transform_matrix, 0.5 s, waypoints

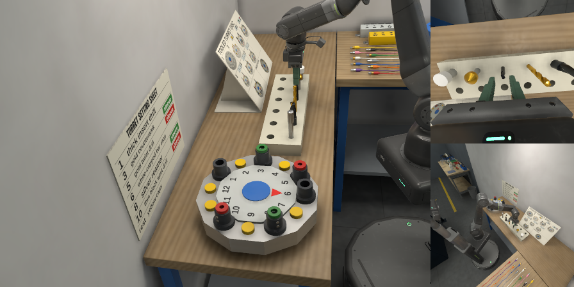R 370 -380 137, 0 0 -100, 38 92 0, 30. Base. Camera 781 919 895, -5 -80 -60, -98 16 -13
matrix: -0.923 0.384 -0.001 0.370 0.384 0.923 0.003 -0.380 0.002 0.003 -1.000 0.137; gripper: 0.030
base: 0.000 0.000 0.000

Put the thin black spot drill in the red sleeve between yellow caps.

matrix: -0.923 0.384 -0.001 0.371 0.384 0.923 0.003 -0.378 0.002 0.002 -1.000 0.137
